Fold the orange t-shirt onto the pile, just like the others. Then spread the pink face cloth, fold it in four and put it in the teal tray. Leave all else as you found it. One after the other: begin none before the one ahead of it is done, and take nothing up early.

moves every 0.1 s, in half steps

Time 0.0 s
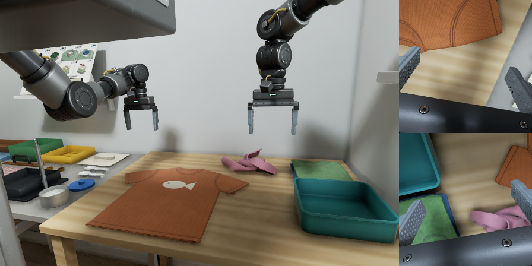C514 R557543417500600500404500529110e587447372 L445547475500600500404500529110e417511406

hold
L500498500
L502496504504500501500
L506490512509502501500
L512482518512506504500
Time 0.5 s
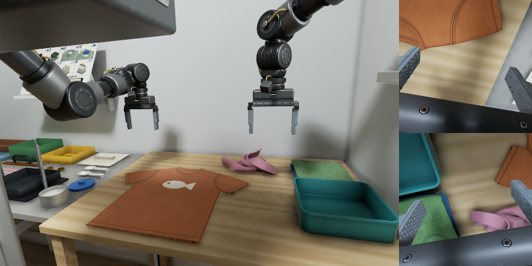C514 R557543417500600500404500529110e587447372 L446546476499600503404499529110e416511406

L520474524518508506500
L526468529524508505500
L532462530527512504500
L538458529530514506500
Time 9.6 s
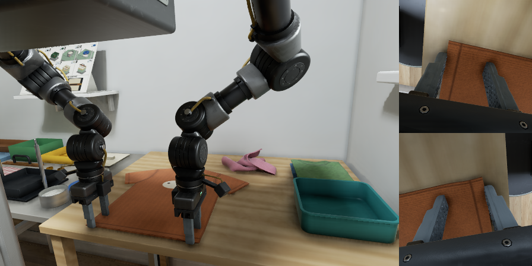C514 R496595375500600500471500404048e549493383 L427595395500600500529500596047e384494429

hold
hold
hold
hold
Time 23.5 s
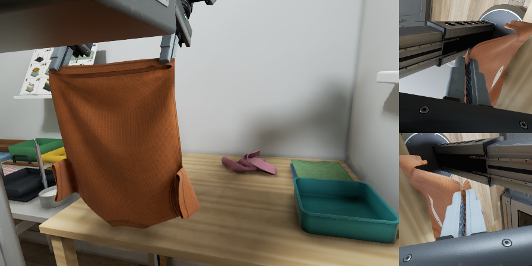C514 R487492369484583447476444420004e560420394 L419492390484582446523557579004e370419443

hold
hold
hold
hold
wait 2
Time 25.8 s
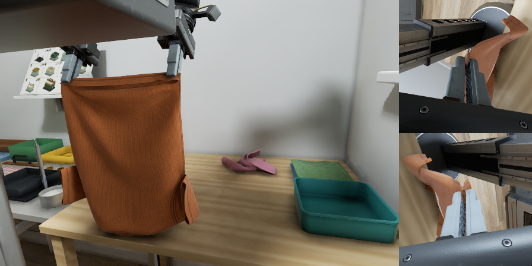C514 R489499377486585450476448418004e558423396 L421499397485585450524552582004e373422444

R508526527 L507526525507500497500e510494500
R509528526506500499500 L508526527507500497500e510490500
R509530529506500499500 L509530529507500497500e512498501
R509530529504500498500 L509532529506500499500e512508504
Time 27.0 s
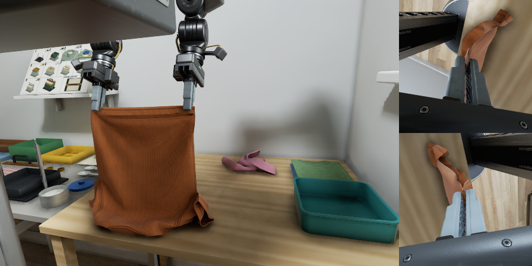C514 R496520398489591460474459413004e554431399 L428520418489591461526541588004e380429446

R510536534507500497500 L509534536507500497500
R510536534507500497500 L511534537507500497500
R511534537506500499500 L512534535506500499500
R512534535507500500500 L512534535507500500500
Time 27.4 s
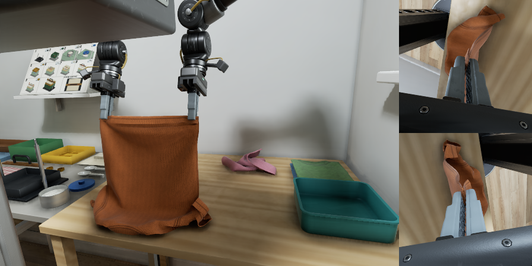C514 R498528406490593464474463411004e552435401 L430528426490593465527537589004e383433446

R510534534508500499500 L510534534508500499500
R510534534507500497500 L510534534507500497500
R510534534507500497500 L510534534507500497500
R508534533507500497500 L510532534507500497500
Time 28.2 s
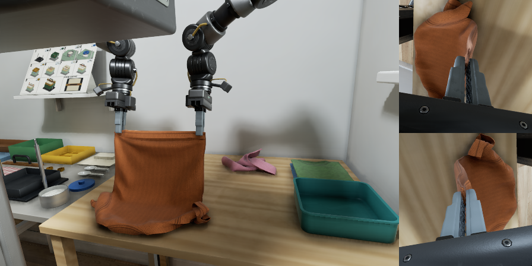C514 R503543420492596472473471408004e546443403 L434543441492596473527528592004e390442447

R506528529506500499500 L508528530506500499500
R508528527506500499500 L509526529507500497500
R509528526 L509526526
R509526526504500498500 L507526525504500498500
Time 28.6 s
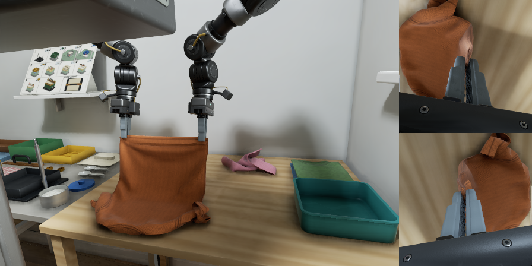C514 R504549426493597475473474407004e543447404 L436549447493597476528525593004e393446446

R507524525506500499500 L507524525506500499500
R505522523506500499500 L505522523506500499500
R507520522504500498500 L507520522
R508518520504500498500 L506518519504500498500
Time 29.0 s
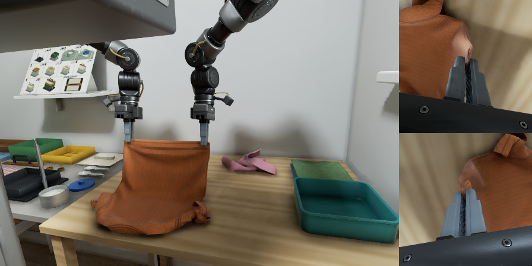C514 R506554432494597478473477407004e539451405 L438554452494598479528522593004e397449446

R504518518 L504516518
R502512511503500500500 L503510510503500500500
Re497492500
L500500500
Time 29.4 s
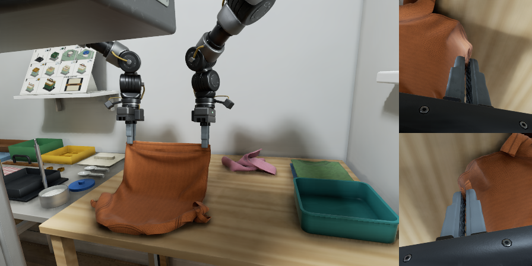C514 R506556434494598479473479406004e537452405 L438555454494598480528520594004e398451445

hold
hold
hold
hold
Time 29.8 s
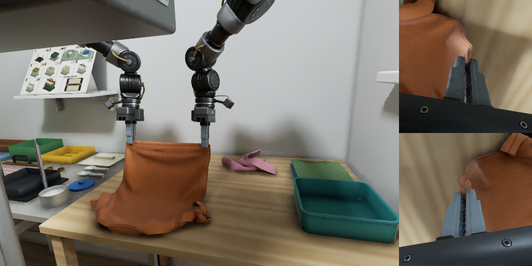C514 R506556434494598480473479406004e537451405 L438556454494598481528520594004e398451445

hold
hold
hold
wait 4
R500500497 L500500497 B501500500
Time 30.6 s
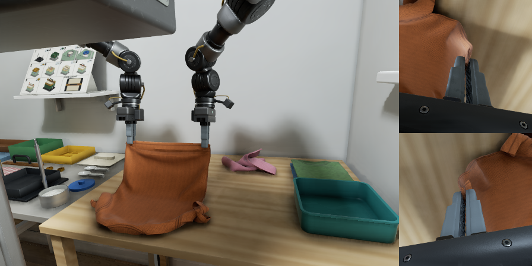C514 R506556434494598480472479406004e537452405 L438556454494598481528520594004e398451445

R499500494 L497500493 B503500500
R497500490 L497500490 B504500500
R496500488 L498500489 B506500500
R496500485 L496500485 B508500500
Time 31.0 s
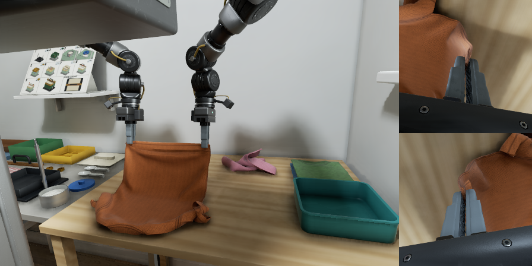C514 R506556433494598480472479406004e539451406 L438555454494598481528520594004e397451447

R494500481 L494500481 B510500500
R493500478 L493500478 B512500500
R493500475 L493500475 B513500500
R492500473 L492500473 B514500500
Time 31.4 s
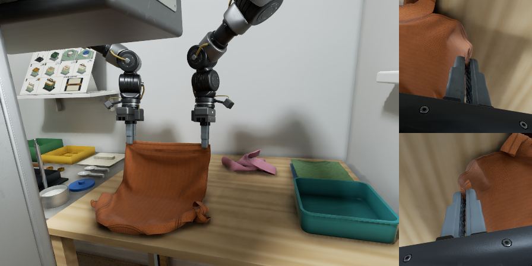C514 R506556433494598480472479406004e543451410 L438556454494598481528520594004e395451452

R491500471 L492500473 B514500500
R492498470 L491500471 B515500499
R492498470 L492500470 B516500499
R491500471 L492498470 B516500500
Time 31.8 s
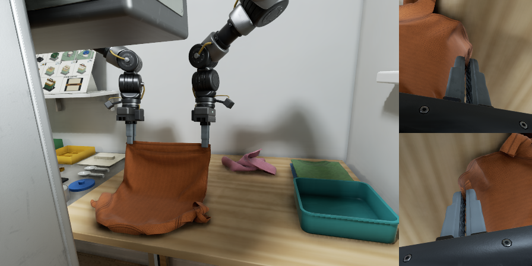C514 R506556433494598480472479406004e549452416 L439556454494598481528520594004e394451459

R491502471 L491500471e492496501 B516500500
R492500470 L491500471 B516500500
R491498471 L491498471 B515500500
R492498473 L491500471 B514500500
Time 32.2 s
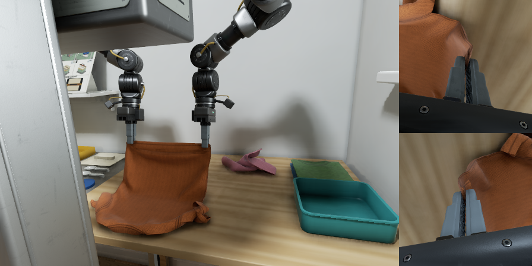C514 R507556434494598480472479406004e553453421 L439556454494598481528520594004e393451465

R493500475 L493500475 B512500500
R493500478 L493498478 B511500500
R493500478 L495498479 B510500500
R496500482 L494500484 B509500500
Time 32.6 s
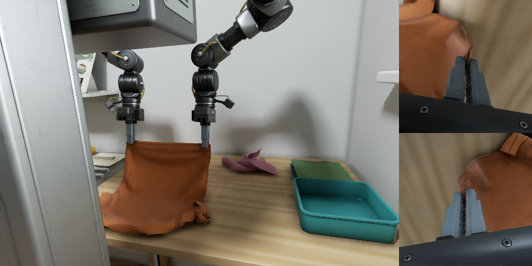C514 R507556433494598480472479406004e556453425 L439556454494598481528520594004e393452470

R496500488 L496500488 B507500500
R497498490 L497500490 B505500500
L497500493
hold
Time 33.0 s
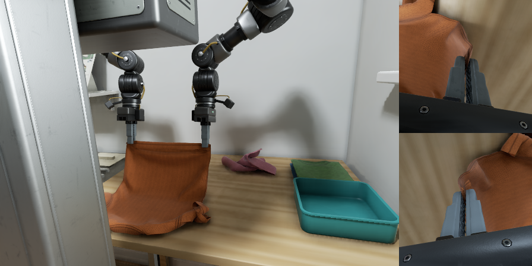C514 R507556434494598480472479406004e557454427 L439556455494598480528520594004e393452472

L500498497
hold
hold
hold
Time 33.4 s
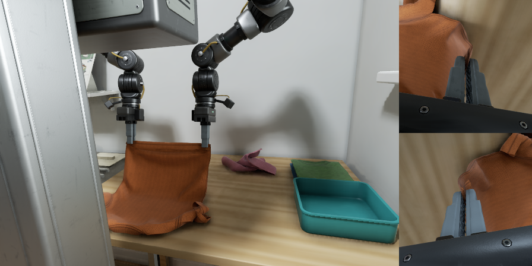C514 R507556434494598480472479406004e557454427 L438556454494598481528520594004e393452472

hold
R500498500e502500501 Le499502502
Re506504499
Re506506499 L498496499e494504501
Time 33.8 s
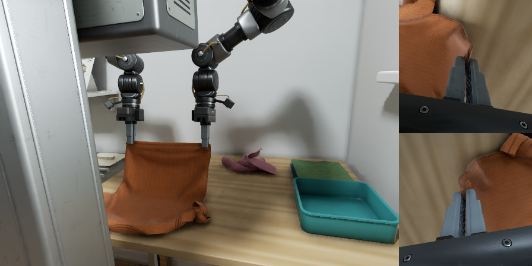C514 R507556434494598480472479406004e557454427 L438555454494598481528520594004e393453472

R500498500e504504501 L500496500e493506503
Re506508502 Le493510503
Re507510500 Le493510503
Re507508500 Le494508501
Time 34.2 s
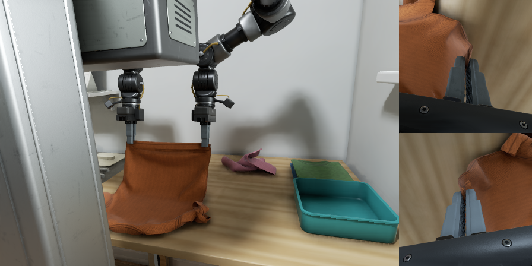C514 R506556434494598480472479406004e558456427 L438555454494598481528520594004e391455473

Re507510500 Le494510501
Re506510499 Le494512501
Re506510499 Le494510501
Re506510499 Le496510499
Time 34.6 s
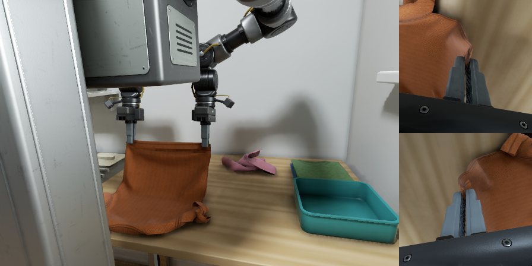C514 R507556434494598480472479406004e560458427 L438555454494598481528520594004e390457473

Re506510499 Le494510501
Re504508498 L500500500e496508499
Le498506499
R501502498e501506498 Le498506499
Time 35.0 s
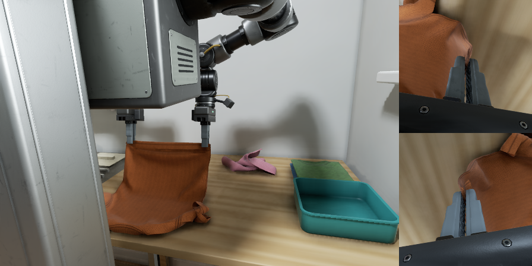C514 R507556434494598480472479406004e561460427 L438555454494598481528520594004e389459473

R500502500
hold
hold
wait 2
L502502501
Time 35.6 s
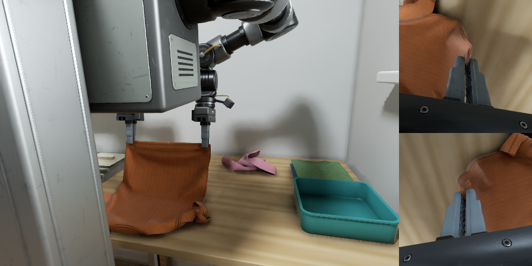C514 R507556434494598480472479406004e561460427 L438555454494598481528520594004e389459473

R501500506 L501502506
R504500512 L502502511
R503502517 L503500517
R503502520503500500500 L503502520
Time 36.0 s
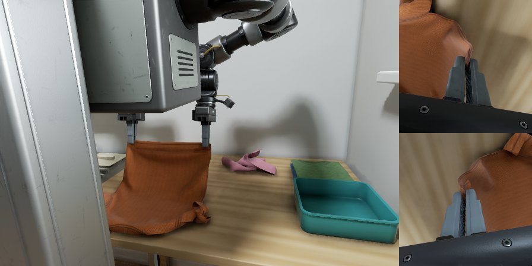C514 R507556436494598480472479406004e560460427 L439556456494598480528520594004e389459473

R504502522 L504502522503500500500
R504500522 L504502522
R503500524 L503502524
R503502524503500500500 L503502524
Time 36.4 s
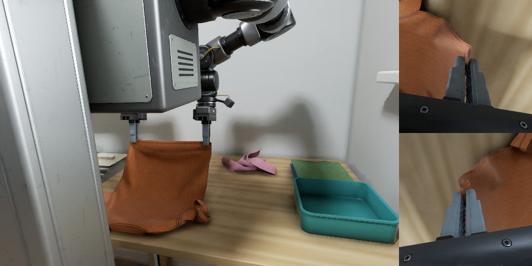C514 R508556441494598481472480406004e559460427 L440556462494598481528519594004e390459473

R504502525 L504502525503500500500
R504502525 L504502525
R504502525503500500500 L504502525
R504500522 L504502522
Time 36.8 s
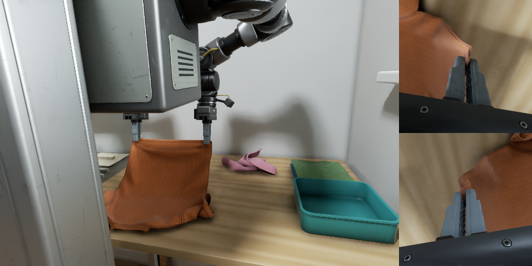C514 R509557447495598482472481406004e557460428 L440557467494598482528518594004e391459473

R504500522 L505502521501500498500
R503500520501502498500 L503502520
R503502517 L502502518
R501502516503500500500 L502502514502500501500
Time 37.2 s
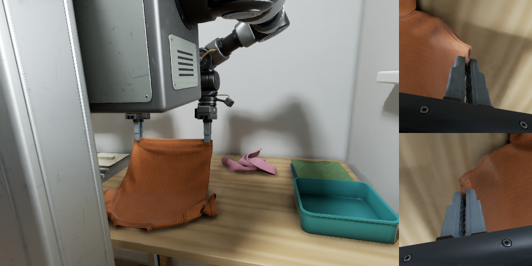C514 R509557451495598483471482406004e555460429 L441557472495598483529518594004e392460473

R501500508 L501500508
hold
hold
hold
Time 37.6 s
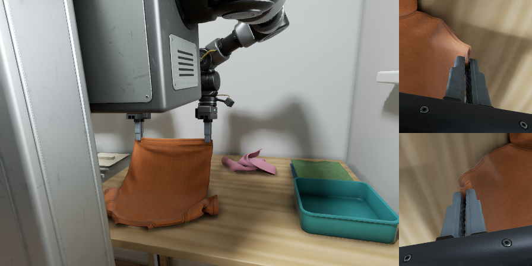C514 R510557452495599484472483406004e555460429 L441557473495598483528518594004e393460473

hold
hold
hold
R500500500
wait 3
R502508504 L502508504
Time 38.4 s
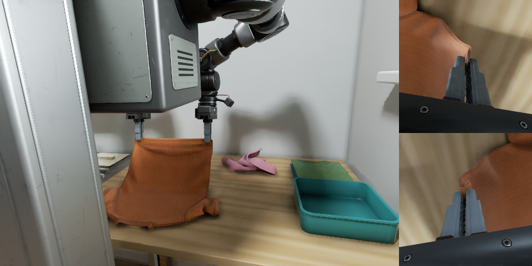C514 R509557452495599484472483406004e555460429 L441557473495598483528517594004e393460473

R505514511 L505514511
R507518515 L505518513
R506520516 L506520516
R506522516 L506524516501500498500
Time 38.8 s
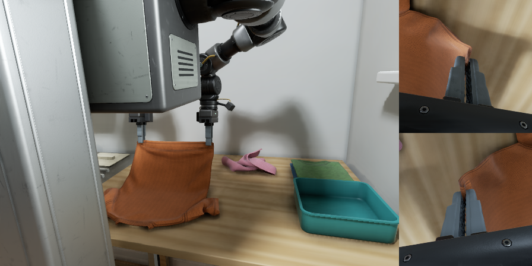C514 R511562456495599484472483406004e554463430 L443562476495598483529518594004e395462473

R506524516500500500500 L506524516
R506526516 L506526516
R506526519 L507526517
R508528520 L508528520e522516501
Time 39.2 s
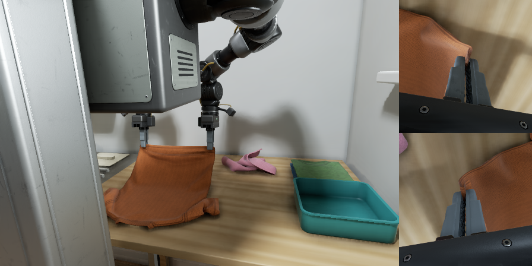C514 R512567460495598483472483406004e551467431 L444568480495599483529517594004e398466473

R508530520500500500500 L508530520e524516500
R506530519 L506530519e521518498
R504532518 L506530519
R507532517 L506532519
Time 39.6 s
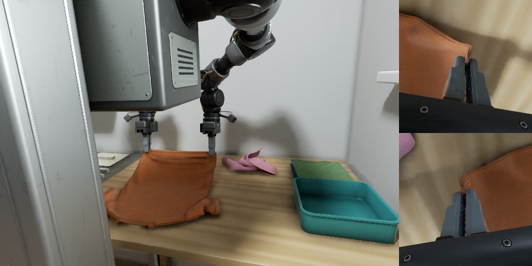C514 R513575464495598483472482406004e546472432 L446575484495598483528517594004e403470473

R506532519 L506532516
R506532519 L504530518
R506532516 L506532516503500500500
R504532515503500500500 L506532516
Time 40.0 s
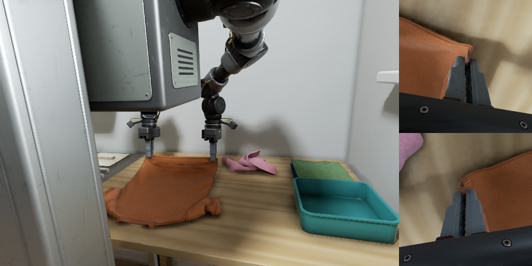C514 R515582468495598483472482406004e541478432 L447582488496599484528517594004e408476472

R504528515 L504530515
R505528513 L504528515
R505528513501500498500 L504528512
R502526511 L505524511
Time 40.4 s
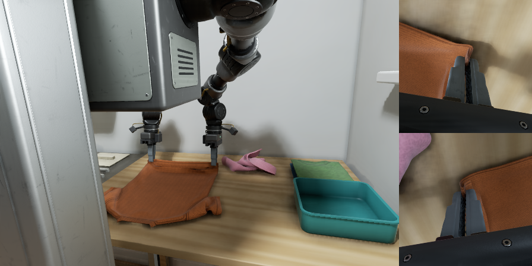C514 R516588471495599484472483406004e536484432 L448588491496599484529516594004e412482470

R504524512 L503522510503500500500
R503522510 L503522510
R503518507 L503518510
R499512504503500500500 L501510506
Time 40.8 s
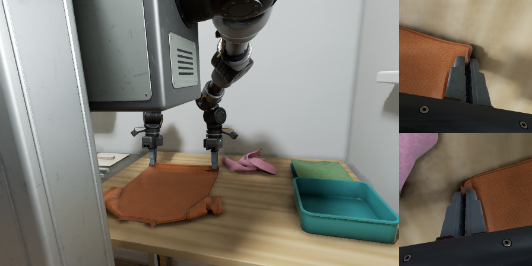C514 R516593473495599484472484405004e530489432 L448592493496599485529515595004e416486468

R502504501
L500500500
hold
R500500500500500500511 L500500500500500500510
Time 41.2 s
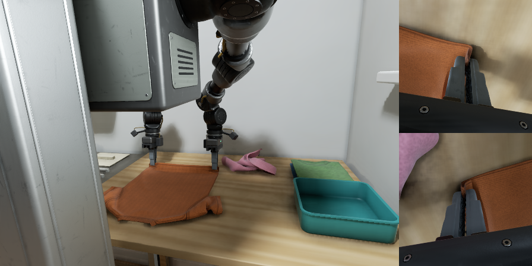C514 R516593473495599485472484405004e530489432 L448593493496599485528515595004e416486468

hold
hold
hold
R500500500500500500515 L501500498500500500516
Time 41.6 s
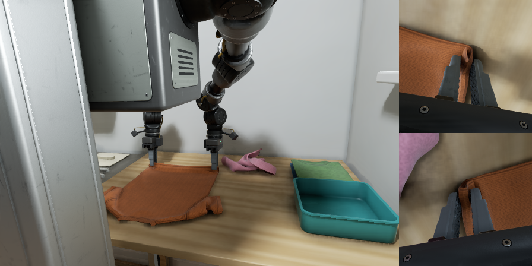C514 R516593473495599485472484405022e530489432 L448593493496599485528515595021e416486468

hold
hold
hold
R500500500500500500510 L500498500500500500510
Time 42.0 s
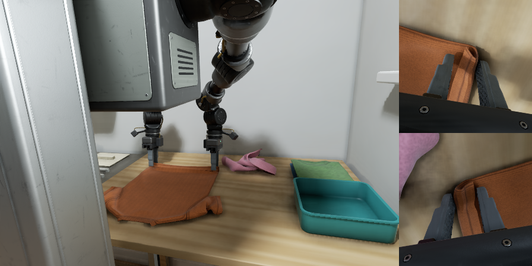C514 R516593473495599485472484405037e530489432 L448593493496599485529515595037e416486468

R500496500 L500496500
R500494500 L500494503
R502488504501500498500 L501490506501498498500
R503484507503500500504 L503484507504498498504
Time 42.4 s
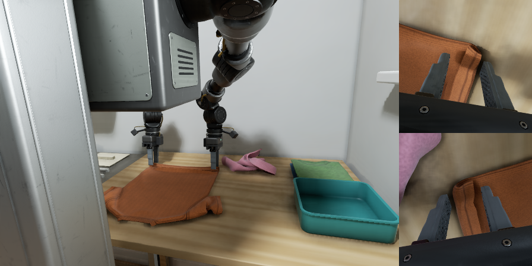C514 R517591474496599486472485405044e531488432 L449591494497599486528514595044e416485468

R503480510504500498500 L503480507506500499500
R501478508506500499500 L501478508506500499500
R500474507507500497500 L501474506506500499500
R502472504507500497500 L502472504507500497500
